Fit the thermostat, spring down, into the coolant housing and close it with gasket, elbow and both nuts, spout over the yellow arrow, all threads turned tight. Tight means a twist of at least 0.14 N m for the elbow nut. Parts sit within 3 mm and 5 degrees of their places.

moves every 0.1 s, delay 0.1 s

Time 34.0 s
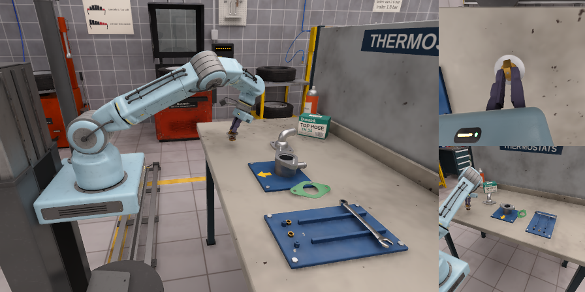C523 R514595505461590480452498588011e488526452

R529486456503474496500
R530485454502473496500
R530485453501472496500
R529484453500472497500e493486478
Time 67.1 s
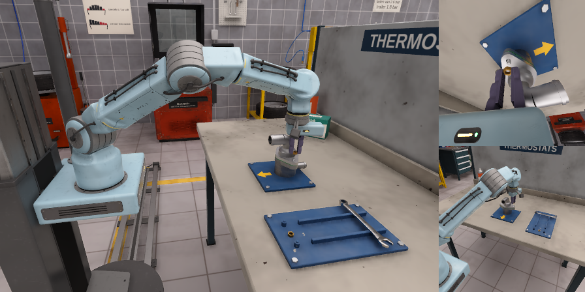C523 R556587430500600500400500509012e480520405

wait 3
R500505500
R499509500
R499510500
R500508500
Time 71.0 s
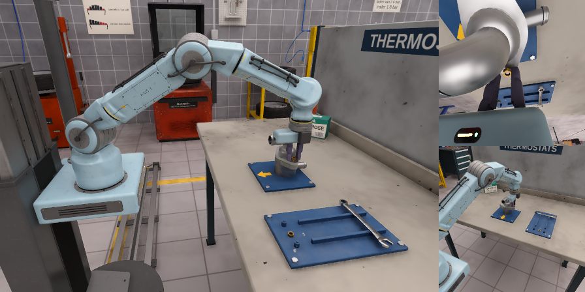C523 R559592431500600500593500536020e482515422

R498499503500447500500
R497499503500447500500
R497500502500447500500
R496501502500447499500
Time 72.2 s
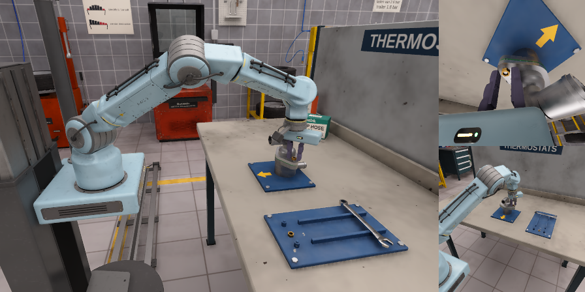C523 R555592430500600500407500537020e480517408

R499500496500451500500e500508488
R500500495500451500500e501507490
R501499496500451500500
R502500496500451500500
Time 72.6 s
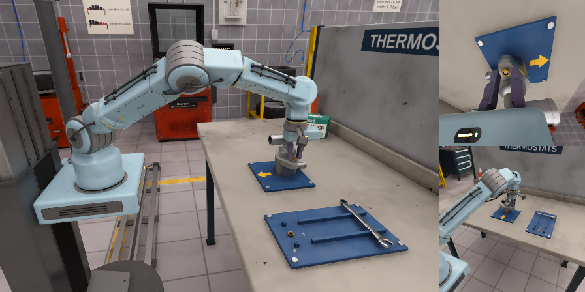C523 R555592429500600500404500473020e480520404

R502501497500451500500e503515485
R503500498500457500500e503520482
R504500499501469500500
R503500502500481500480
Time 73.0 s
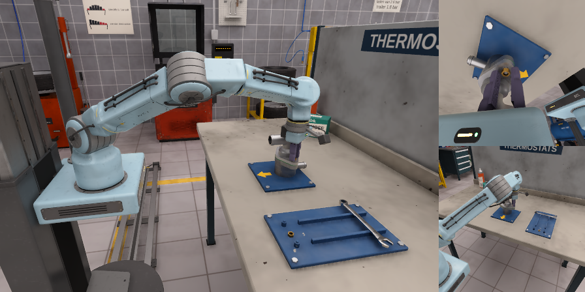C523 R556592428500600500445500416020e482526399

R501500501500492500500
R500500500
hold
hold
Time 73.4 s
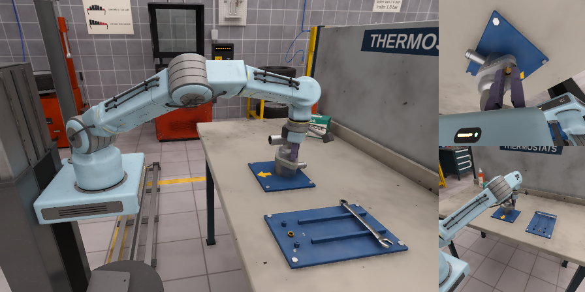C523 R556592428500600500452500413012e482526399

hold
R499500500500512500500e498493505
R498501502500532500500e497481517
R498501502500546500500e496474528
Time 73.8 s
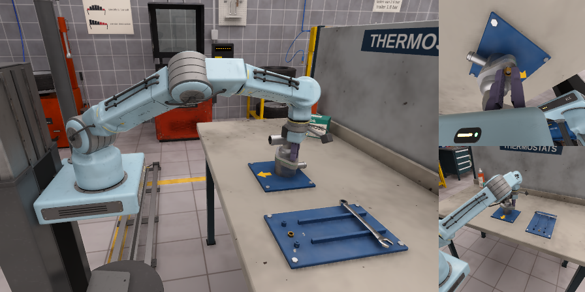C523 R556592429500600501440500420012e482525400

R498501503499551501500e497477531
R499501503499551501500
R499501503500551500500
R500501503500552500500
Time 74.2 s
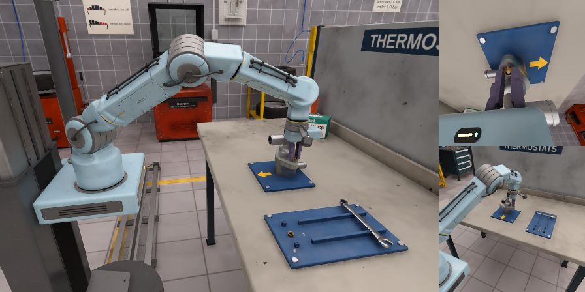C523 R556592430500600500400500493012e480516412

R500501503500551501500
R501501503500551501500
R501501503500552501500
R502501503500553501500
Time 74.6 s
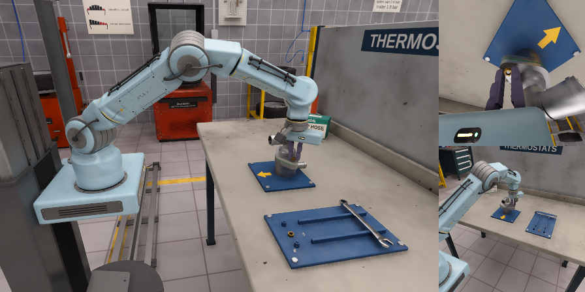C523 R556592431500600500424500566012e480513417

R502501502500553501500
R503501502500554501500
R503501501500553501500
R503501501500555501500
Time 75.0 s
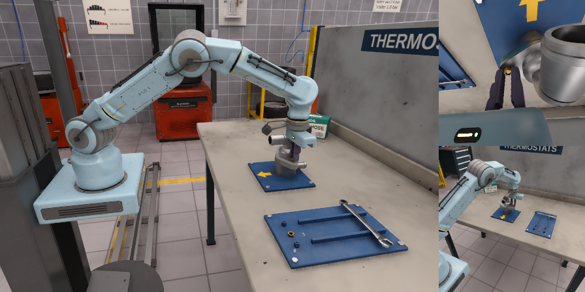C523 R557592431500600500485500599012e480513422

R503501500500557501500
R503501499500556501500e502502510
R502501499500555500500
R502501498500556500500
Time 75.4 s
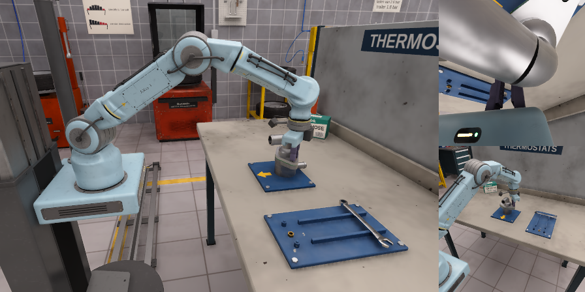C523 R558592431500600500572500570012e481513429

R501502498500556501500
R501501498500546501500
R500501499501533500500
R500501500501519500500
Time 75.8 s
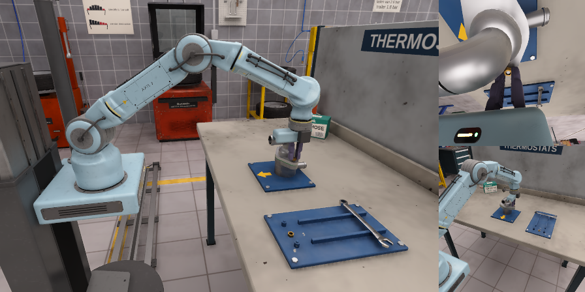C523 R559592430500600500600500508012e482513434

hold
R500501500500501500500
hold
R500501501500499500510
R500501501500500500508
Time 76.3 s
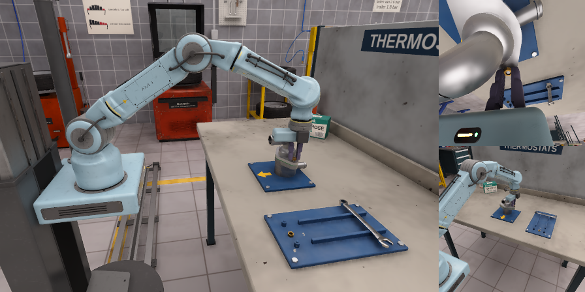C523 R559592430500600500600500501012e482513434

hold
hold
R499500499500499500500
R500500501500485500500
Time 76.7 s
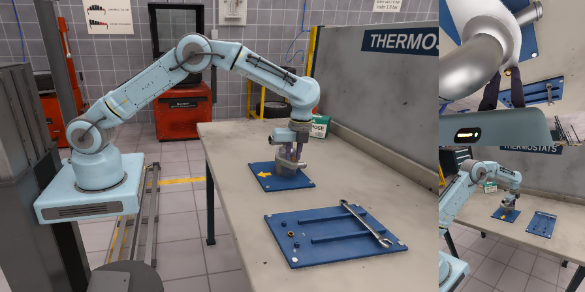C523 R559592430500600500600500501020e482513435

R501500502500462500500
R501500504500448500500
R500500504500444500500
R498500504500445500500e498500485
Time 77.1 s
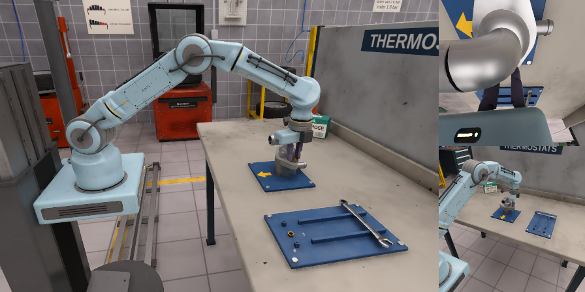C523 R559592431500600500588500548020e482513432

R496500503500443500500
R496499501500444499500
R496499501500445499500
R495500500500445500500
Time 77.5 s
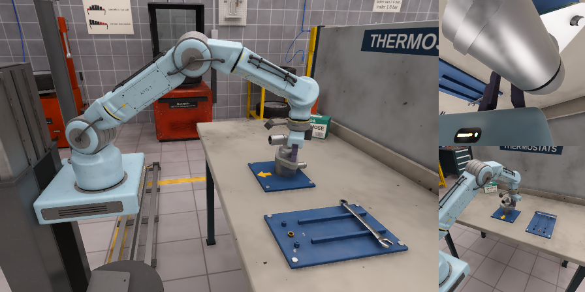C523 R558592432500600500512500599020e481513424

R495501499500445500500
R496500498500446500500
R497499497500447499500
R497500497500447499500e498502483
